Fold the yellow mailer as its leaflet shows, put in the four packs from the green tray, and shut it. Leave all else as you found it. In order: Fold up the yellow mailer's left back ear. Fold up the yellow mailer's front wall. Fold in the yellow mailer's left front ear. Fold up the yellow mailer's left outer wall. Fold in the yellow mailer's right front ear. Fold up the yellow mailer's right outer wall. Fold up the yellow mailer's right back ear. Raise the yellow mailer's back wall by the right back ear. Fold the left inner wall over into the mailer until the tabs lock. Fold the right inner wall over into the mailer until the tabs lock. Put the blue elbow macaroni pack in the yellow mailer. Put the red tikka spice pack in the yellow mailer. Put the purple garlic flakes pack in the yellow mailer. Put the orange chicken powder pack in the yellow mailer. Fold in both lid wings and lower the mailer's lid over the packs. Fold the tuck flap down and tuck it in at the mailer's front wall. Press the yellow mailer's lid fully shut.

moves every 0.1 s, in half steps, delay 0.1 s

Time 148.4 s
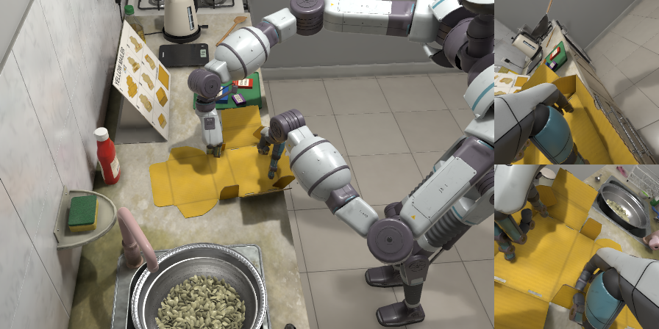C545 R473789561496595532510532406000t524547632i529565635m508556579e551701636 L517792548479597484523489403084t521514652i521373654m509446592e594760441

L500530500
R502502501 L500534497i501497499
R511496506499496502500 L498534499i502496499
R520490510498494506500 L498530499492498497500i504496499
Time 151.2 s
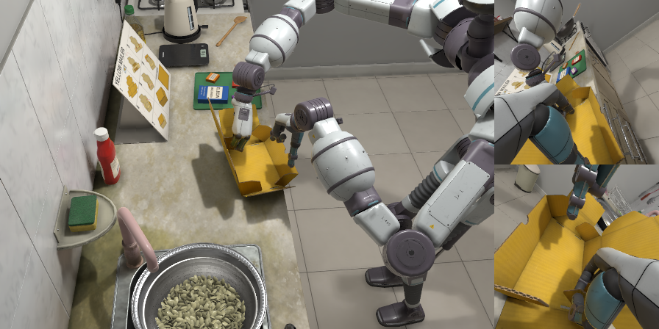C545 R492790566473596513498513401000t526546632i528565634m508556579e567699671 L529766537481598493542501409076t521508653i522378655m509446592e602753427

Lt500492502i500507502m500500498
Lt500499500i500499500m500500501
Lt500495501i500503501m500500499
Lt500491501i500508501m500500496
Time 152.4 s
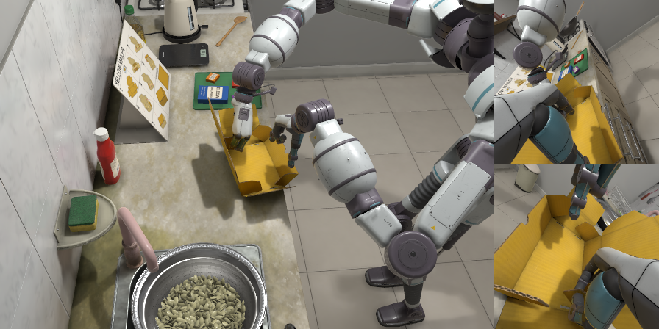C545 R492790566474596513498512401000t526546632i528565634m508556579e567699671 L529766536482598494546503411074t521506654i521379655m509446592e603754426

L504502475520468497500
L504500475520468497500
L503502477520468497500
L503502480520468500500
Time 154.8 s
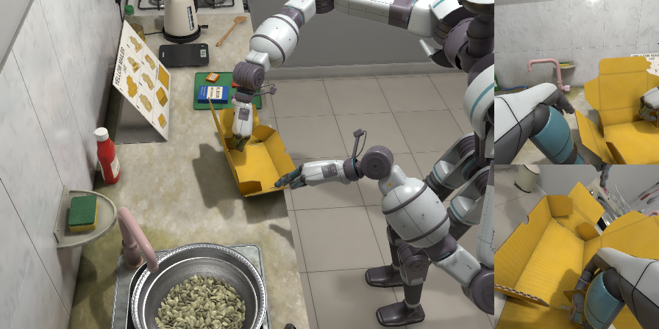C545 R492791566473596513498513401000t526546632i528565634m508556579e567699671 L540765495460583540589524538076t521509653i522380656m509446592e664781418

L498572483t500499500
L494576501i500497499
L492560517i500499500
L492536527t500494501i500506501m500500498
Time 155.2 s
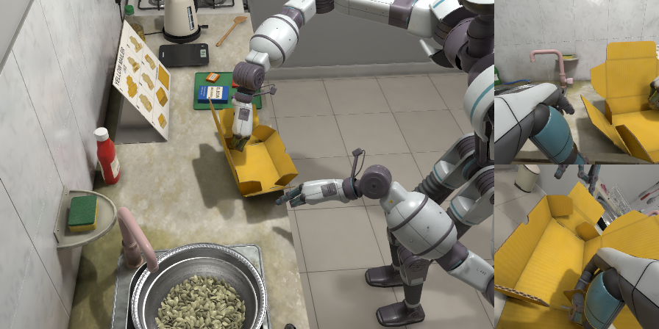C545 R492791566474596513498512401000t526546632i528565634m508556579e567699671 L539780495460583540589524539075t521508653i522380656m509446592e673784421

L493518520t500499500i500498499m500500501
Lt500494501i500503501m500500499
Lt500503499i500495499m500500501
hold
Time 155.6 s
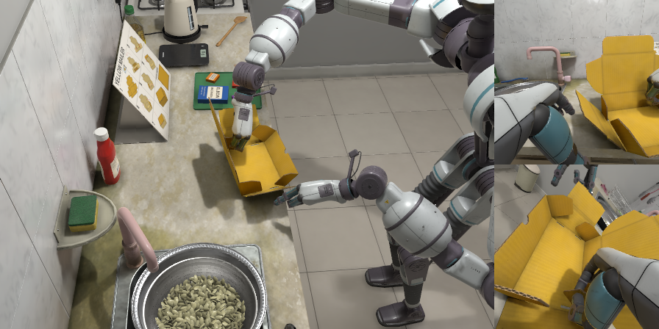C545 R492790566474596513498512401000t526546632i528565634m508556579e567699671 L538782497460583540589525539070t521503654i522380656m509446592e672786424

L499502504
L502508517500496497500t500501500
L504512534498494499500t500502500i500498499
L503508548492492504500t500502500i500498499e485538552
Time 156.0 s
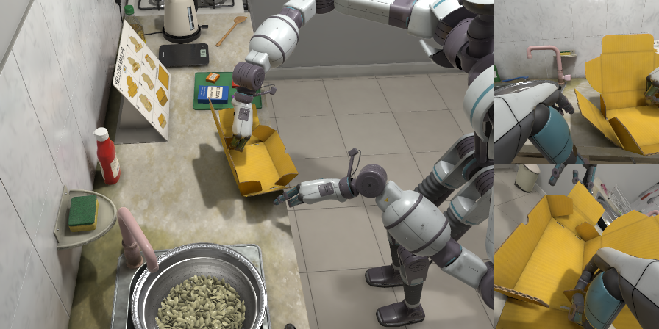C545 R492791566474596513498513401000t526546632i528565634m508556579e567699671 L539783500459583538588524541076t521508653i522377655m509446592e672790428

L499502554486490509500e477542563
L492492557477490513500e471542571
L487484556472492517500e466536570
R502512504497498500500 L485484556472492517500t500501500i500499500e465532569
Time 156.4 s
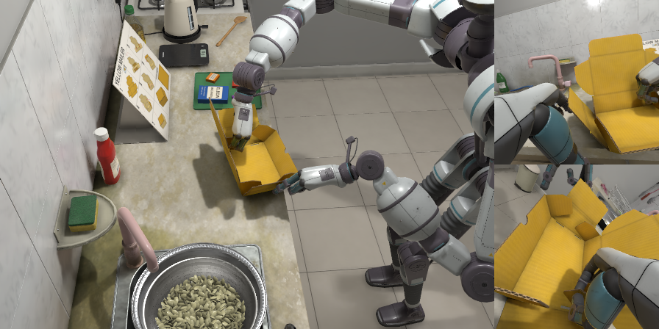C545 R492790566474596513498513401000t526546632i528565634m508556579e567699671 L537781511449583522582539542079t521509653i521375654m509446592e665798442

R505518506496496502500 L485490556476492512500e461530571
R505518506495494504500 L483494558478492509500e457528573
R504518505495494504500 L482496557481492505500t500498500i500506501e455522569
R501516506497496500500t500515493 L483498545483494502500t500495500i500509501
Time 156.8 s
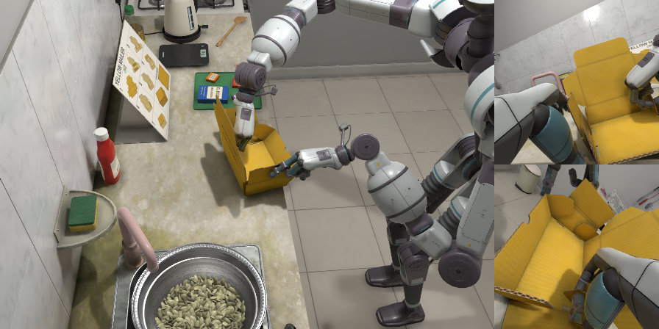C545 R493792567470595508501509400000t526546632i528565634m508556579e569701674 L534779523443582505576551540079t521509653i521375654m509446592e656804458

L486498532488498503500t500495500i500508501
L487502520490500503500t502494500i500506500
L489504514490502503500t503489503i501510502m500500499
L487504513492504504500t504477503i502522502m500500496
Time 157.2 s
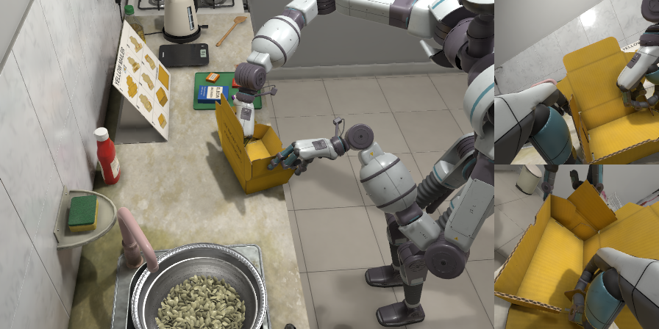C545 R492792567470595508501508400000t525546632i528565635m508556579e569702675 L531779527441581497575556535068t518503653i521385655m509446592e651805463

L489506511493506502500t504471502i502528501
L487510510494506501500t504475501i502525500m500500496
L487508507496506502500t504485501i502515500m500500496
L488506506497506500500t504488499i502511498m500500496
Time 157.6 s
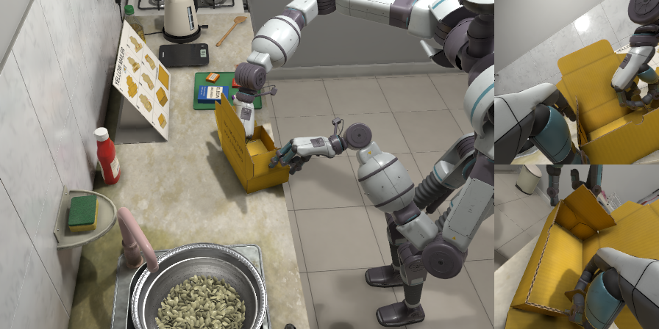C545 R492792568470595508501508400000t525546633i528565635m508556579e569702675 L530778529440580496576558530045t517488655i521400657m509445587e650804462

L488506506496506499500t505494499i502505499m500500496
L488506506497506500500t505499499i501500499
L488506506497506500500t505504500i501494500m500500499
L489504504497508498500t505506500i501491500m500500502
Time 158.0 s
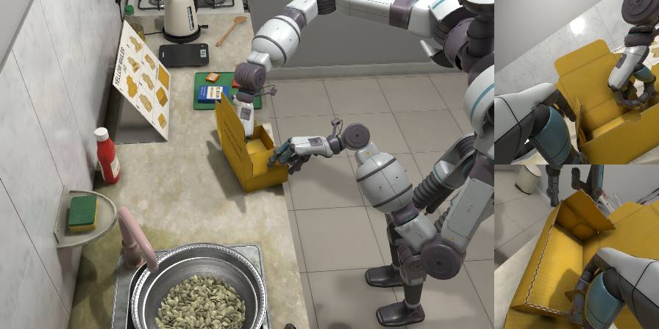C545 R492792568470595508501508400000t524546633i528565635m508556579e569702675 L528779530441581495577558525049t517491654i521399655m509445583e648803461

L488504503497508498500m500500503
L488504503498508499500e488490483
L489506504500508497500t505495500i501502499m500500503e487490485
L489506504498506496500
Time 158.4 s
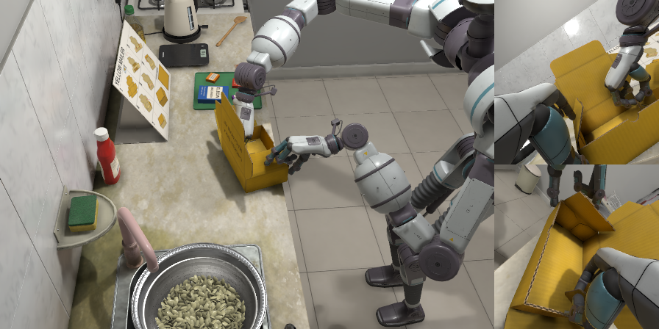C545 R492792568470595508501508400000t524546633i528565635m508556579e569702675 L527778530443582497580557520054t517495653i521395655m509446586e645802458

L488504503498506496500
L488504503498508496500
L488504503499508494500
R506508495 L488506503499510492500
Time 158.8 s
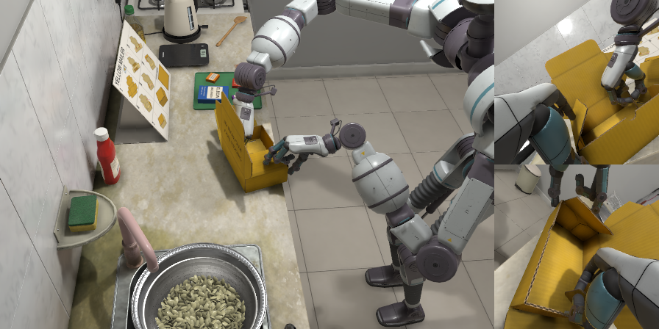C545 R492792568470595508500508400000t524546633i528565635m508556579e569702675 L526779531446584497583554515055t516496653i520397654m509446588e642800456

L488506503497512488500
L486508505496514482500
L487510507496516479500
L489510504497510485500
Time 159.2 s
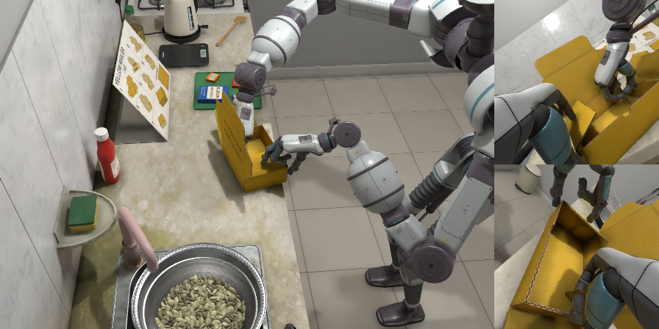C545 R492793568470595508500508400000t524546633i528565635m508556579e569702675 L525780532457590499590543505055t516496653i521397654m509446588e635797453

L493506502500504493500
hold
hold
R505508494501500498500t501514493i504485489 L493508500496504495500
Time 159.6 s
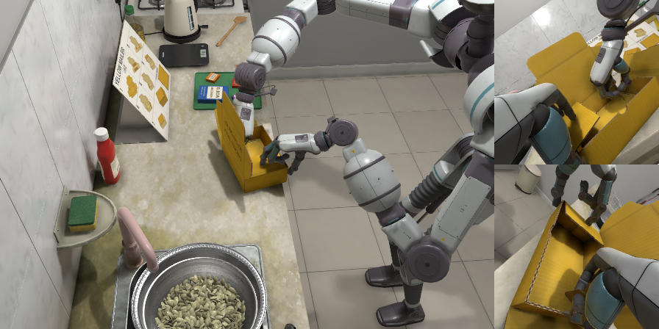C545 R492793568470595508500508400000t524546633i528565635m508556579e569702675 L525780532459591499591541503055t516496653i521397654m509446588e634796453

R505508494501502498500t500512494i503487491 L490510497494506488500e474484491
R504508495501504498500t500510495i503489492 L485510496494508485500
R502508497501504498500t500508496i502490493 L484512495494508485500m500500499
R502508497500504497500t500507497i502491494 L486510495493506487500
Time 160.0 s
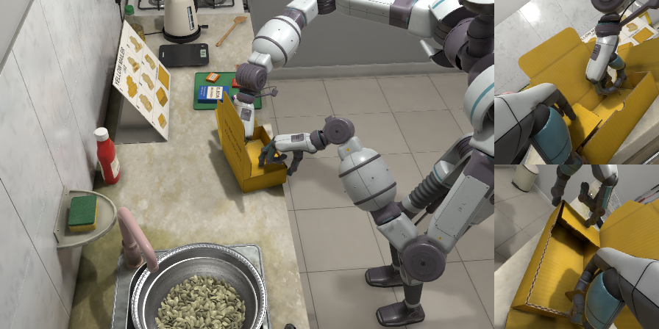C545 R492793568470595509497509400000t524545633i528565635m508556579e569701674 L523781531468595496595532496055t518496653i521397654m509446588e628792451

R504508498500506497500i502492494 L488510496494506488500t504493501i501502501m500500497
R504508498501506498500t500506498i502493495 L486510495494508488500t503492501m500500496
R502508497500504500500 L486512492497508488500t503494500i501501500m500500496
R502508497500504500500 L481516488499508484500t503494501m500500497
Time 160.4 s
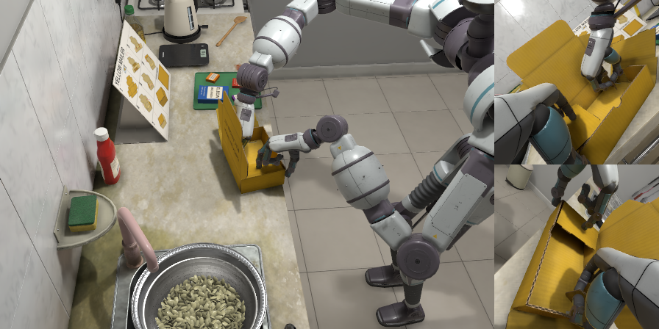C545 R492793568471595510493508401000t524545633i529565635m508556579e569701674 L521782530476597493597523490053t519495653i521397655m509445583e623789451

R501508498501504498500 L477518485501508483500t503493501i501503500m500499498
Rt500506498i500494496 L479520481501510486500t502494500i500501500m500500501
L485522481499512492500t502496500i499497500m500500508
R502508497 L493522480495516496500t503496500i499496500
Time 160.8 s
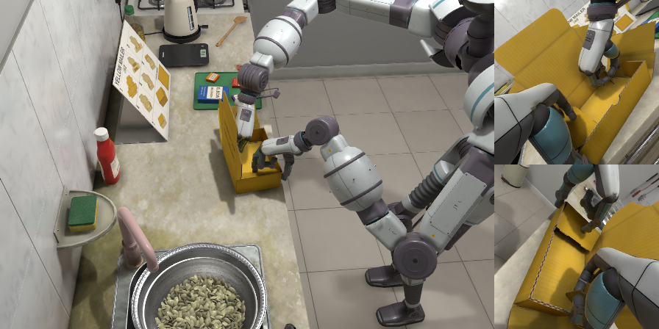C545 R492793568471595511490508401000t523545633i528565634m508556579e569701674 L518784527484598493597515482052t519492653i522395655m509446585e620786448

L497518480492520501500t503496500m500500507
L495512484488524503500m500500504
Rt501505499 L493510487485528506500t501496500i501504500
L491508488485530506500t499494500i501509500m500500498
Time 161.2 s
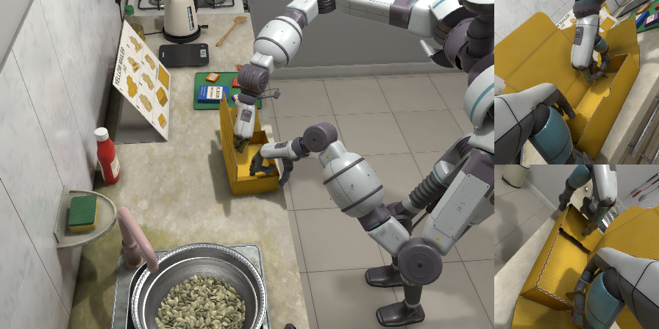C545 R493793567471595511491508401000t523545632i528565634m508556579e569701674 L517786524479597487592515463051t523490653i521391654m509446592e620782441

L489506489486530505500t499490500i501512500m500501496
L487506490489528504500t499490500i501512500
L489506491494524505500t500488500i502513500m500500496
L489504494496520505500t500488499i501512499m500500496
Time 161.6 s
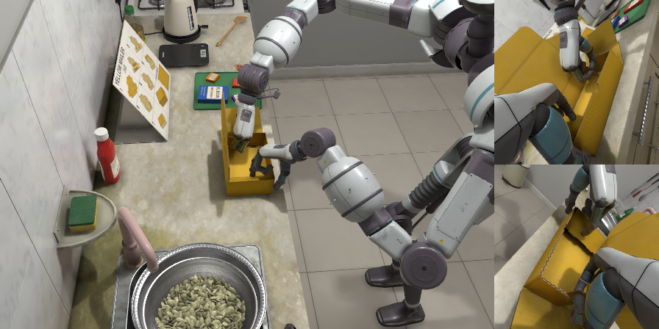C545 R492793567471595511491508401000t524545632i528565634m508556579e569701674 L515787522472594483582515444041t521484653i522400655m509446588e620777434

L488504496496518505500m500500496
L487504497496520505500t501494500i500503500m500500496
L487504497498522503500t501494500i500501500m500499498
L485506496498522503500m500499500e498474473
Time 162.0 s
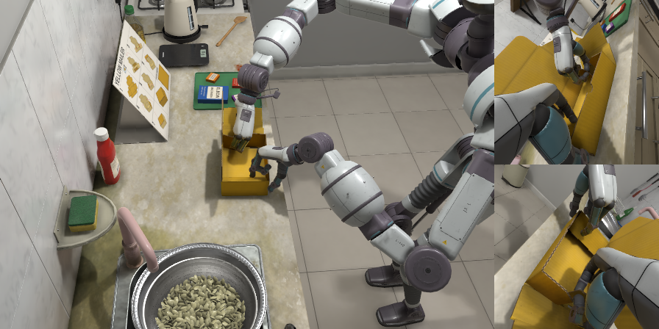C545 R492793568471595511491508401000t524545633i528565634m508556579e569701674 L512787522466593484572515432037t521483653i521405654m509446583e620774430

L484506498498524506500m500500502
R501508498500500500500 L484506498498524506500
L487508497498524506500
L486506499501526506500
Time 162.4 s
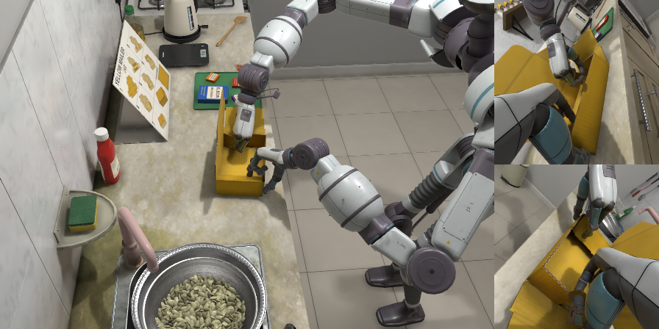C545 R492793568471595511490508401000t524544633i528565635m508556579e569701674 L509787521459590488558516420038t521483653i521404654m509446585e619769425

L486506499501526506500
L484508501501528506500
L486508502502528507500
L484508501502528507500t502493499
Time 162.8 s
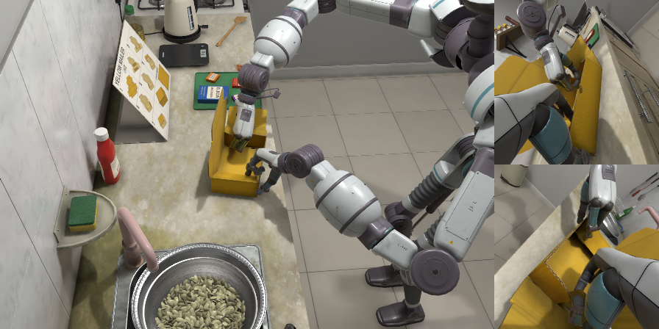C545 R492793568471595511490508401000t525543634i528566635m508556579e569701674 L506787521453588496541518410038t520483653i521404654m509446585e618763421

L486510502502528507500m500500501
L486510502502526504500
L486510502500522503500t503491500
L488512503489516501500
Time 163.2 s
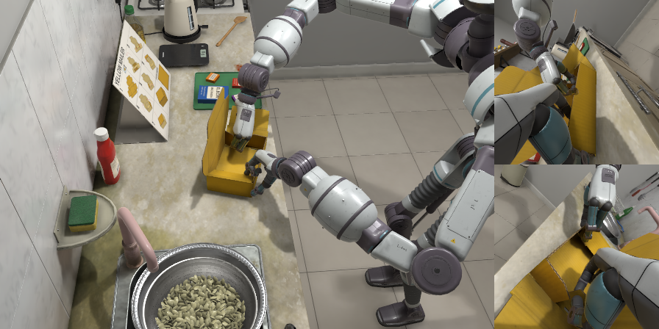C545 R492793568471595511490508401000t526542634i528566635m508556579e569700674 L504788521449586503523518404039t520485653i521404654m509446585e616759418

L489514504478514499500
L491516508472510494500
L492516507472504494500t501490500i500501500m500500499
L495514506481500495500t500489499i500502500m500499498
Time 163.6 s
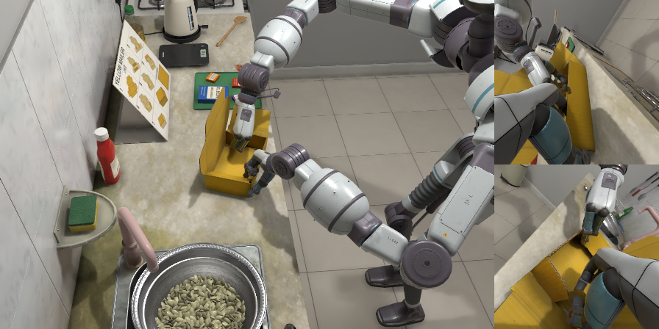C545 R492793568471595511490508401000t526542634i528566635m508556579e569700674 L503789521450586489518498402038t524484653i521406654m509446585e608755422

Lt499488499m500499497
Lt498487499i501502500m500499497
Lt498486499i501503500m500500497
L498512503498502499500i501504500m500500497
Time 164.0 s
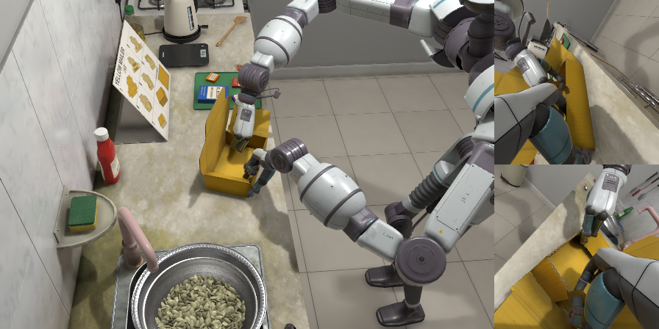C545 R492793568471595511490509401000t526542634i528566635m508556579e569701674 L503789521452587488518496402037t524483653i522407654m509445582e607754422

Rt498509496i501494496 L506512505498502493500t498487499
L515510507497502485500
L522510507497504480500
L524508505499506479500
